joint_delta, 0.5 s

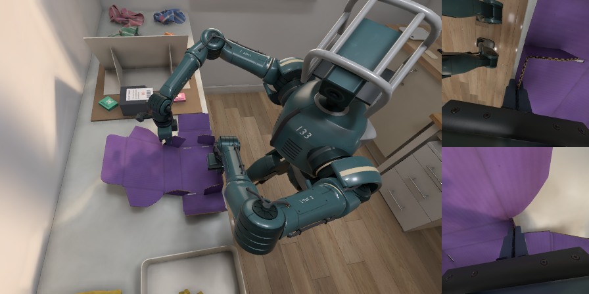R joints 105 28 -117 84 -72 75 50, 512 -156 56, -6 -1 -100, -2 -100 1, 2. L joints 109 18 -114 119 97 -57 5, 326 2 50, 0 -14 -99, 100 -2 0, 3. Torso joints 332. Base. Camera 475 416 815, -18 -56 -81, -98 17 10

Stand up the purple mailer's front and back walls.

R572568425753128325817498 L483498501414539483409498 B500500500
